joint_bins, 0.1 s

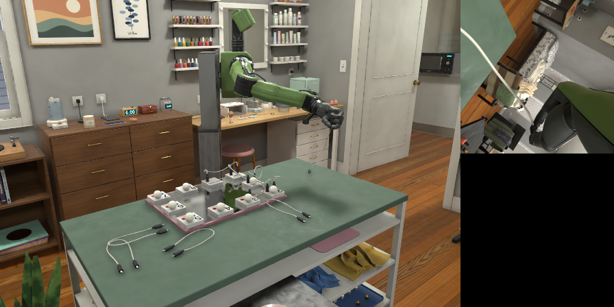R joints -17 84 103 -77 11, 413 -679 1099, -23 -96 -16, 97 -21 -16, 1, tips 12 35 125, 16 56 126, 6 45 65, -10 43 57. Torso joints 741. Base. Camera 74 -2049 1415, -4 96 -29, 100 3 -2

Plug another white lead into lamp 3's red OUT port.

134 129 140 112 120 0 129 129 128 129 126 127 128 128 128 128 128 128 128 128 128 128
